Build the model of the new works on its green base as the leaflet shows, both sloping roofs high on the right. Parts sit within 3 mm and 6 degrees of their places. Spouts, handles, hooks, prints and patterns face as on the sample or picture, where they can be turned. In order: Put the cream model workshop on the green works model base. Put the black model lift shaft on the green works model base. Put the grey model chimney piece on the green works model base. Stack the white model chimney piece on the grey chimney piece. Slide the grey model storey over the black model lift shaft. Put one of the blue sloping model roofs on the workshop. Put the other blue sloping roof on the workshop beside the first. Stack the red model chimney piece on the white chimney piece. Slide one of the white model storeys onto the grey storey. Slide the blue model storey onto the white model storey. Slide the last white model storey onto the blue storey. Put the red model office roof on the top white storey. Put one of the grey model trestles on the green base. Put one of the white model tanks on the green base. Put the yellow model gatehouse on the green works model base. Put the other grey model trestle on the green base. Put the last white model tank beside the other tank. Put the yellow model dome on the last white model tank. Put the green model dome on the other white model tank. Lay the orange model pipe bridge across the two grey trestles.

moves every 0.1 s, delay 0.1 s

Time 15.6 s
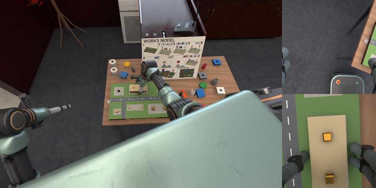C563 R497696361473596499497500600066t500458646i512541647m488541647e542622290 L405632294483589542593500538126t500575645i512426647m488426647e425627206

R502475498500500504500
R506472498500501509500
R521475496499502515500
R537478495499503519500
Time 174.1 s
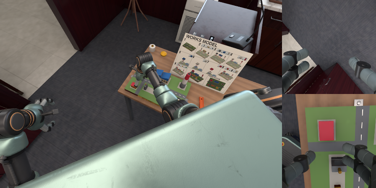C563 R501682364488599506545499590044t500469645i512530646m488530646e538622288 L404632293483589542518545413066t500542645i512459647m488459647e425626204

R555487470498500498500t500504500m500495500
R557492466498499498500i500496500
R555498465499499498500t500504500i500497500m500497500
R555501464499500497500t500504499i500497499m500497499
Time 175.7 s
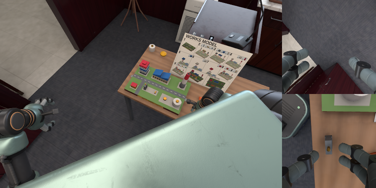C563 R581687310500600500541500591032t500475645i512524647m488524646e625587259 L404632293483589542518545413066t500542645i512459647m488459647e424627205

hold
hold
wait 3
R499499498
hold
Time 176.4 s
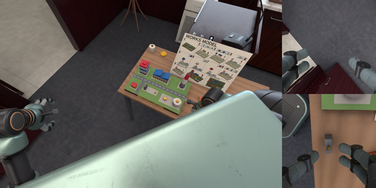C563 R581687310500600500541500591032t500475645i512524647m488524646e625587259 L404632293483589542518545413066t500542645i512459647m488459647e424627205

hold
hold
R500509500
R500520501t500504500i500496500m500496500
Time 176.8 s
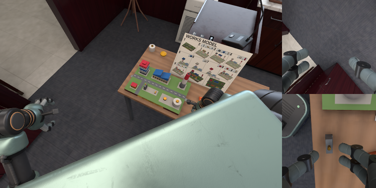C563 R581688310500600500541500591032t500475645i512524647m488524646e625587259 L404632293483589542518545413066t500542645i512459647m488459647e424627205

R499527500500501501500t500512500i500488500m500488500
R499531499t500507500i500495500m500495500
R499527499t500507498i500494498m500495498
R499520499t500502500i500497500m500497500
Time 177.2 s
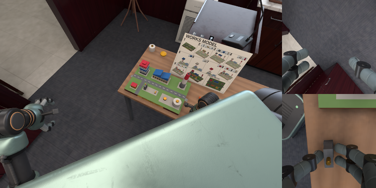C563 R581699310499600500542501591017t500483645i512517647m488517647e616600251 L404632293483589542518545413066t500542645i512459647m488459647e424627205

R500509500t500506498i500495499m500495499
Rt500507498i500494499m500494499
R500500499t500509497i500493498m500494498
Rt500509497m500493498
Rt500510496i500492497
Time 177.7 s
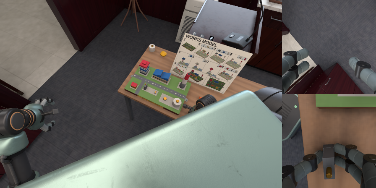C563 R581704310500600500542500591014t500484645i512515646m488515646e611605249 L404632293483589542518545413066t500542645i512459647m488459647e424627205

Rt500510496i500491497m500492497
R500499499500499500500t500511496m500491497
R500494500500498500500t500512495i500490496
R499488501500496500500t500513495i500489496m500490496
R496481503499490499500m500489496
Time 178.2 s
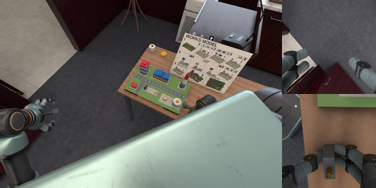C563 R581703310500600500540500591013t500485645i512515646m488515646e612604249 L404632293483589542518545413066t500542645i512459647m488459647e424627205

R490475507498482499500t500514494i500488496
R480468514499475499500t500515493i500487495m500488495
R470465519499471499500
R462469523499471499500t500516493i500486495m500487495
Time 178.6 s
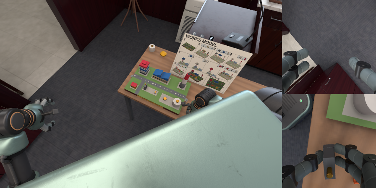C563 R576693314501600499516501599013t500485645i512515646m488515646e614602254 L404632293483589542518545413066t500542645i512459647m488459647e424627205

R455474526500471499500
R452481529501471500500
R451489531501472501500
R451497534501473501500
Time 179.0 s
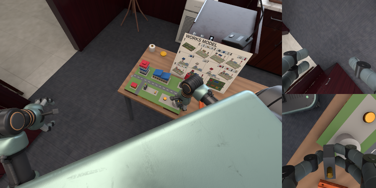C563 R561682324503600499477502597013t500485645i512515646m488515646e597617258 L404632293483589542518545413066t500542645i512459647m488459647e424627205

R453504535501473501500
R457512537500473501500
R462518539500473501500
R470521536500474501500
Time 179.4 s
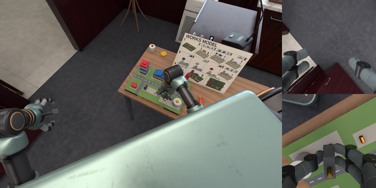C563 R538684341501600500436501577013t500485645i512515647m488515646e569628268 L404632293483589542518545413066t500542645i512459647m488459647e424627205

R479521530501477501500
R489515519501483500500
R496509508501489500500
R500504502
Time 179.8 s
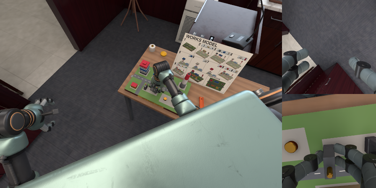C563 R528692354500600500414501551013t500485645i512515647m488515646e555626280 L404632293483589542518545413066t500542645i512459647m488459647e424626204

R501500499500499500500
hold
Ri500486494
R500500500
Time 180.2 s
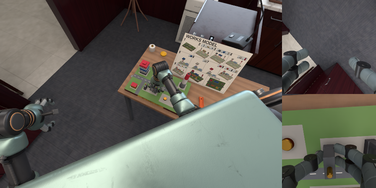C563 R527694355500600500412500547013t500485645i512515647m488515646e554626281 L404632293483589542518545413066t500542645i512459647m488459647e424627205

R501503500500500501500
R502506499500500502500
R502506499
R501506499500500501500
